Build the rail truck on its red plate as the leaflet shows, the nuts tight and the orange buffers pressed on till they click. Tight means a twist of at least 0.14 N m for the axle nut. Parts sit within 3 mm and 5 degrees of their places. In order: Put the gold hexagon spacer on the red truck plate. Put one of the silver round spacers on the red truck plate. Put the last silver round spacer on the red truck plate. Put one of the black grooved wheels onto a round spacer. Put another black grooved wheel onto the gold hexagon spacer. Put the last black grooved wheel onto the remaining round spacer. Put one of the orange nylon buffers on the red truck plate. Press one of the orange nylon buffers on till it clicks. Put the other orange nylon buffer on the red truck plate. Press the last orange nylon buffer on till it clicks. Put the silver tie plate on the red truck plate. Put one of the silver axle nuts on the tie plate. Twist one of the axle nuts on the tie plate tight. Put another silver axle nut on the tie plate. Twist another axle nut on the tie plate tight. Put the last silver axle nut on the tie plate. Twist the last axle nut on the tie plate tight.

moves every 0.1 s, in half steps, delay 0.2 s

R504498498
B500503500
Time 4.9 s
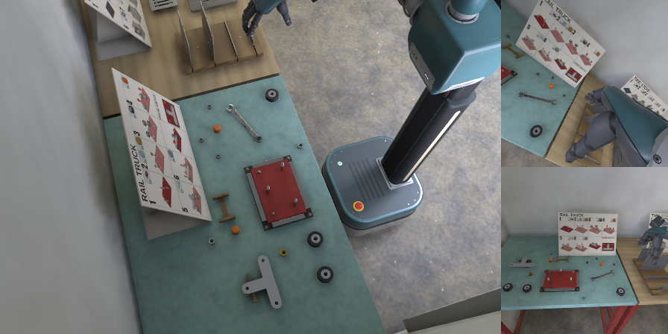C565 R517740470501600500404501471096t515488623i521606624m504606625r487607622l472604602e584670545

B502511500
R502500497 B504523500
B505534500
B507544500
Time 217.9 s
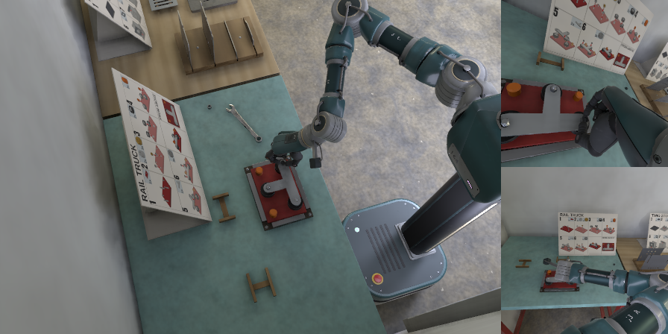C565 R527799392497599489402500521007t518531607i518560608m507545564r490542558l478541552e573729470

R504498496506500498500i499502500m500500506l501498503
R504498496518500495500m500500506r500498506l500499505
R502498496522500495500i500501500m500500505
Rm499499504r500499505l500500503
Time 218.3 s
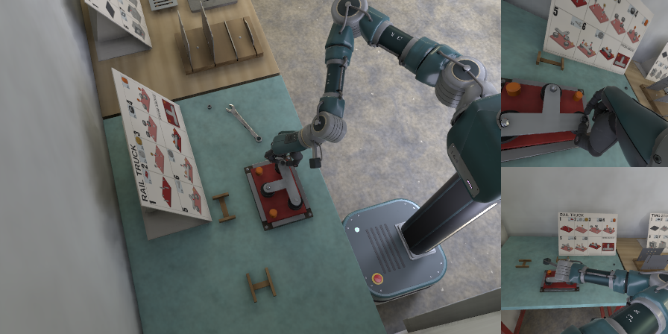C565 R527799392499600492402500521009t518530606i518563608m507544569r490542560l479539555e571729468

Rm499500502r500500502
Rm500500502r500500502l501500502
Rm500500501
hold
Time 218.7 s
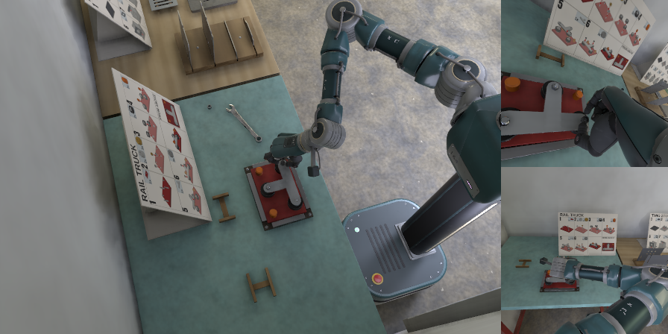C565 R527799392500600500402500521009t518530606i518564608m506544573r490540565l478539558e569729466

hold
R500502498
hold
hold
hold
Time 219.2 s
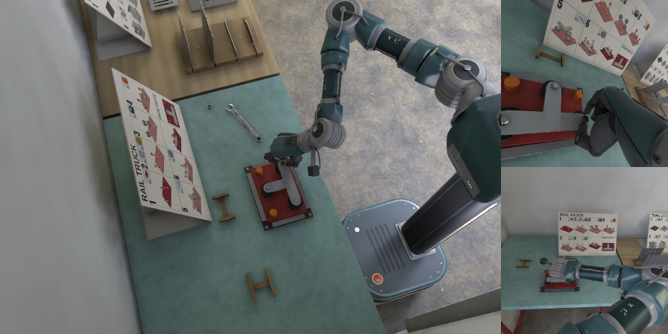C565 R527799392500600500402500521009t518530606i518564608m506544574r490540566l479539560e568729466

R506498498t500505500i501495500
R508500500500502502500
R506500500i500495500
R504500500502502500500t500497500i500495500
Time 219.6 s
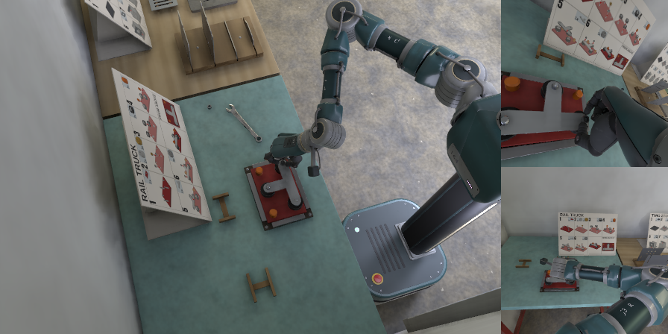C565 R527799392500600499402500522004t518533606i519560608m506544574r490540566l479539560e569730466

Rt500499499i500498499
R502498498500506500500t500503498i501495497m500500498r500500498l500500498
R504498498500524500500t501507496i502493495m500500497r500500497
R504498498500546500500m500500497l501500497
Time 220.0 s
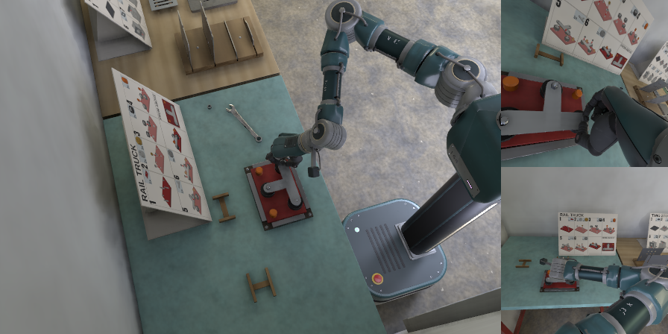C565 R527799392500600500403500524003t518533606i518558608m506543574r490540566l479539559e568730465

R504498498500570500500t500507497i501492496m500500497r500500497e461514448
R506498498500588500500m500500497r500500497l501500498
R506498498500596500500t501507498m500500497r500500497l500500498
R506498496500598500500t501507497m500500497r500500497l500500498e463504436
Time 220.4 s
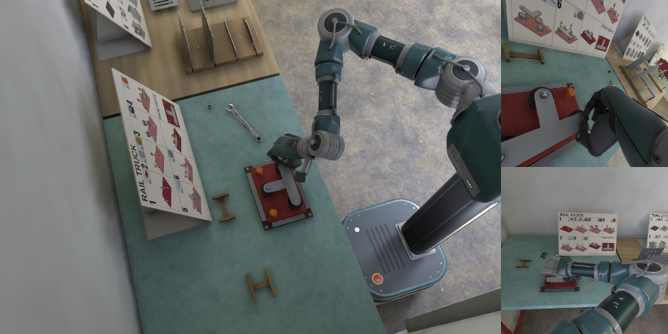C565 R528800392500600500425500566001t517534605i518557607m506544570r490540562l479539556e561733455

R506498496500598500500m500500497r500500497l500500498e461468436
R506498496502590500500e465448442
R504498498502558500500m500500497r500501498l500501498
hold
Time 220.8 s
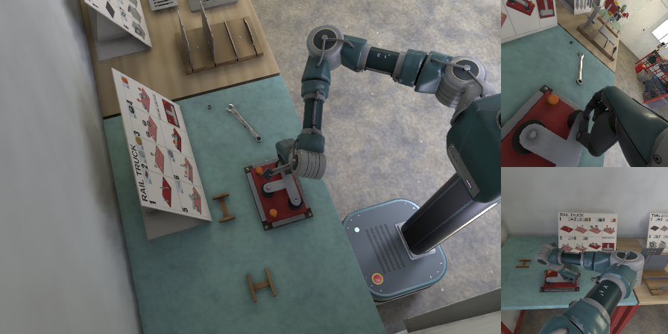C565 R528800392500600500485500599001t518535605i518558607m506544566r491540559l479540554e553729442

hold
R504498498m500501499r499501499l500501499
R504498498t501505497i501494497
R504498498500500500500t500502499i500498499r500500499e498486498
